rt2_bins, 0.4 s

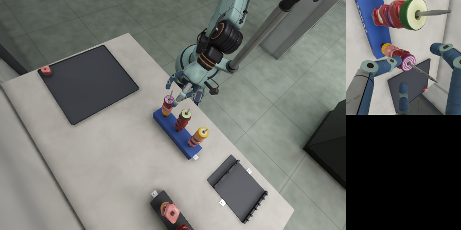R 437 -51 223, 50 -28 -82, 29 -84 46, 69, tips 0 -12 147, 50 29 147, -50 30 147. Base. Camera 773 -45 743, -44 0 -90, -32 93 16

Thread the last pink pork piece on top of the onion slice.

0 106 92 158 148 153 125 131 128 128 128 128 128 128 128 128 128 128 128 128
